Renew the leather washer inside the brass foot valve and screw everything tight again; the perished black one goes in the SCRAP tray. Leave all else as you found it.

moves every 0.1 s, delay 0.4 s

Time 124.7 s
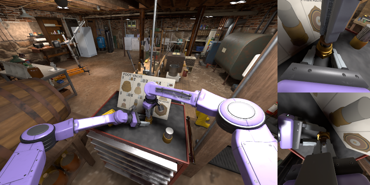C535 R518622356500600501584500554020e573551295 L516635355589541522524500403051e403587296

R500502500500577501500
R500501499500577500500e482484494
R500501499500577500500
R500501500500572500500
R500501500500553500500
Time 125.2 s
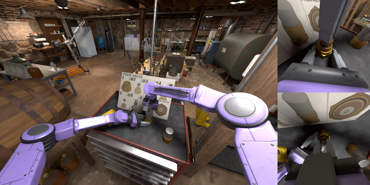C535 R518622356500600500590500456020e568544292 L516635356588541522524500403051e403587296

R500501500500531500500
hold
hold
hold
hold
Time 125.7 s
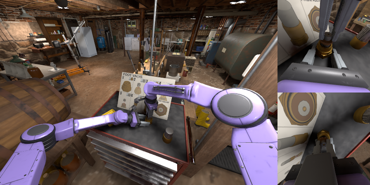C535 R518622356500600500523500403020e562539290 L516635356588541522524500403051e403587296

R500501500500499499514
hold
hold
R500500500500500500500
R500500500500488500500e507504502
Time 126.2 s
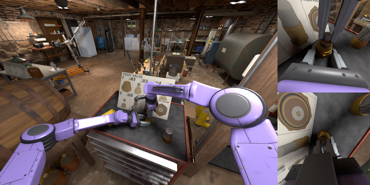C535 R518622356500600500511500401025e561539290 L516635356588541522524500403051e403587296

R500500500500466500500
R500500500500444500500
R500499500500431500500e520515508
R500499500500426500500
R500499500500424500500
